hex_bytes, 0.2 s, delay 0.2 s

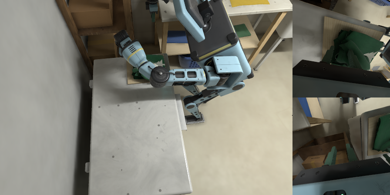R 21 904 1082, 1 100 0, 9 0 -100, 31. L -105 1018 827, 25 97 3, 96 -25 9, 44. Base. Camera 1940, -2 88 48, 100 3 0

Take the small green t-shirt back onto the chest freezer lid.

800800800800800800B778057EA8256A08017FD999800800800
